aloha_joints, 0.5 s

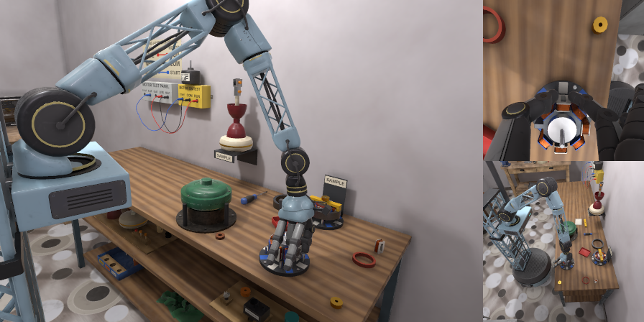R joints -2 52 -23 112 32 16 124, 636 -223 68, 3 -18 -98, -97 -23 1, 17, tips 0 -21 176, 30 124 157, 0 19 178, -30 121 160. Torso joints 633. Base. Camera 13 -741 583, 57 77 -29, 81 -59 3
[-0.037, 0.916, -0.408, 1.961, 0.567, 0.275, 2.157, 0.11, 0.000, -0.021, 0.176, 0.030, 0.124, 0.157, 0.000, 0.019, 0.178, -0.030, 0.121, 0.160, 0.633, 0.000, 0.000, 0.000]

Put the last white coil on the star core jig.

[-0.112, 0.942, -0.546, 1.812, 0.560, 0.456, 2.275, 0.24, 0.000, -0.031, 0.176, 0.030, 0.125, 0.157, 0.000, 0.030, 0.178, -0.030, 0.126, 0.156, 0.633, 0.000, 0.000, 0.000]
